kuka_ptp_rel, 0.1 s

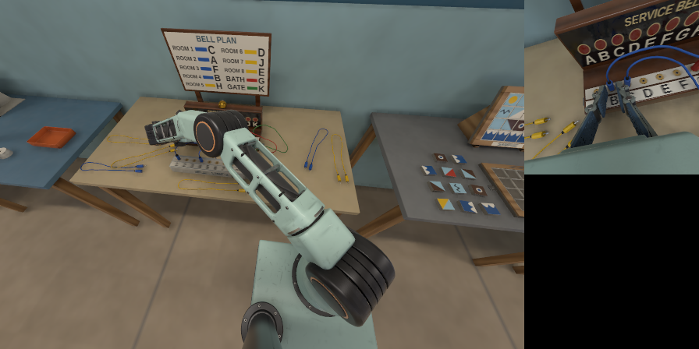R joints -47 73 24 54 -85 55 -78, 592 554 68, 74 -1 -67, 1 -100 2, 22. Torso joints 403. Base. Camera -11 143 686, 54 7 -84, 13 -99 0

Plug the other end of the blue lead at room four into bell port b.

PTP_REL {A1 0.57, A2 -1.21, A3 1.78, A4 2.15, A5 -1.50, A6 1.26, A7 1.13}
GRIP(21.9)
